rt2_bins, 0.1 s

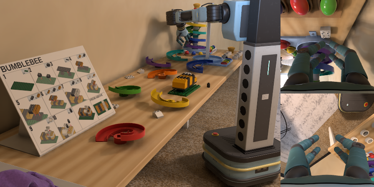R 306 -392 191, 2 1 -100, 0 100 1, 40, tips 18 -28 131, 19 28 131, -19 27 131, -19 -27 131. L 630 126 79, 36 -38 -85, 73 68 0, 8, tips 19 12 131, 19 -12 131, -19 -13 131, -19 12 131. Base. Camera -1695 1358 492, 89 -34 -30, -35 -94 0

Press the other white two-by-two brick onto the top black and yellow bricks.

0 128 128 128 128 128 128 165 128 128 128 128 128 128 128 128 128 128 128 128 128 128 128 128 128 128 236 128 128 128 128 128 128 128 128 128 128 128 128 128 128 128
